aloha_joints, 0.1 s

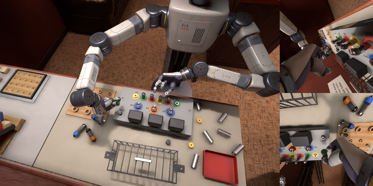R joints 86 45 -81 57 104 -111 57, 548 -323 154, -69 57 -45, 31 -33 -89, 7, tips 16 31 124, 16 62 126, 7 45 63, -10 42 56, -22 42 51. L joints 77 29 -85 125 32 -40 -33, 475 -112 194, 86 -39 -33, 46 87 16, 24, tips 14 -20 124, 15 -73 125, 6 -44 74, -10 -40 66, -22 -39 60. Torso joints 662. Base. Camera 837 -103 854, -45 -14 -88, -23 97 -4
[1.347, 0.500, -1.491, 2.181, 0.553, -0.704, -0.573, 0.25, 0.014, -0.020, 0.124, 0.015, -0.073, 0.125, 0.006, -0.044, 0.074, -0.010, -0.040, 0.066, -0.022, -0.039, 0.060, 1.504, 0.791, -1.420, 0.994, 1.823, -1.939, 1.003, 0.08, 0.016, 0.031, 0.124, 0.016, 0.062, 0.126, 0.007, 0.045, 0.063, -0.010, 0.042, 0.056, -0.022, 0.042, 0.051, 0.662, 0.000, 0.000, 0.000]

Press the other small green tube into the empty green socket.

[1.189, 0.494, -1.438, 2.206, 0.199, -0.702, -0.567, 0.25, 0.015, -0.020, 0.124, 0.015, -0.073, 0.125, 0.006, -0.044, 0.074, -0.010, -0.040, 0.066, -0.022, -0.039, 0.059, 1.417, 0.774, -1.304, 0.976, 2.061, -1.929, 1.191, 0.00, 0.017, 0.043, 0.120, 0.017, 0.050, 0.122, 0.007, 0.045, 0.063, -0.011, 0.042, 0.057, -0.022, 0.042, 0.051, 0.662, 0.000, 0.000, 0.000]
